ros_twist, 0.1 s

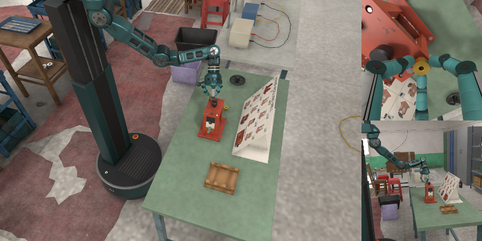R 569 190 206, 0 0 -100, -47 88 1, 28, tips 0 -22 152, 19 11 152, -20 11 153. Base. Camera 958 -838 1233, -33 57 -75, 88 48 -2

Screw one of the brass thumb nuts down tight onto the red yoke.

twist: {linear: {x: 0.000, y: -0.004, z: -0.007}, angular: {x: 0.00, y: -0.03, z: 0.17}}
gripper: {position: 0.025}
thumb: {thumb_x: 0.000, thumb_y: 0.000, thumb_z: 0.000}
index: {index_x: 0.000, index_y: 0.000, index_z: 0.000}
middle: {middle_x: 0.030, middle_y: -0.016, middle_z: -0.002}
cmd_vel: {linear: {x: 0.000, y: 0.000}, angular: {z: 0.00}}
